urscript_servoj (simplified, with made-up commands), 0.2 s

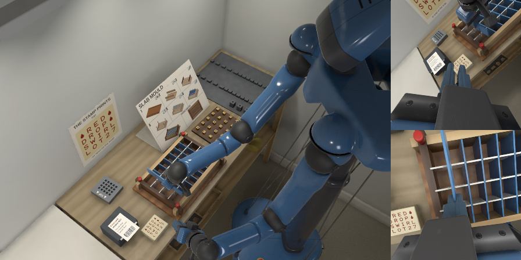R joints -34 37 53 -20 -89 68, 596 39 116, 21 -28 -94, -57 -81 12, 4. L joints 32 12 102 57 -100 -109, 542 291 251, 49 -66 -57, -82 -14 -55, 10. Torso joints 815. Base. Camera 484 873 1580, 0 -62 -79, -100 -2 2
right: servoj([-0.5947, 0.6495, 0.9230, -0.3577, -1.5594, 1.1927])
right: rq_move(245)
left: servoj([0.5629, 0.2105, 1.7818, 0.9875, -1.7494, -1.9087])
left: rq_move(228)
set_torso([0.815])
set_base([0.000, 0.000, 0.0000])

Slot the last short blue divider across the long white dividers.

right: servoj([-0.5971, 0.6516, 0.9060, -0.3582, -1.5464, 1.1999])
right: rq_move(254)
set_base([0.000, 0.000, 0.0001])
